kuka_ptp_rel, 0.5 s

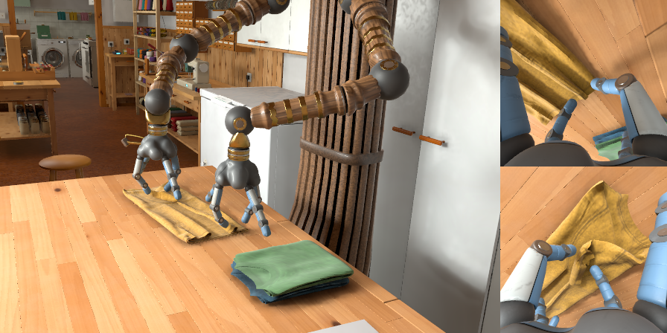R joints 6 65 -97 60 69 -71 -124, 733 69 899, 2 0 -100, -100 -5 -2, 46, tips 0 -33 179, 146 0 158, 0 33 179, -146 0 158. L joints 67 61 -106 91 59 -75 35, 637 406 892, 2 0 -100, -100 -5 -2, 46, tips 0 33 179, 146 0 157, 0 -33 179, -145 0 158. Torso joints 544. Base. Camera 1319 1535 1440, -52 -81 -28, -85 53 3

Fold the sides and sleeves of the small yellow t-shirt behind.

R: PTP_REL {A1 3.32, A2 0.59, A3 -4.83, A4 11.01, A5 -8.80, A6 2.94, A7 11.60}
R: GRIP(45.8)
L: PTP_REL {A1 4.11, A2 -1.27, A3 -1.92, A4 5.39, A5 -7.16, A6 4.84, A7 3.27}
L: GRIP(46.5)
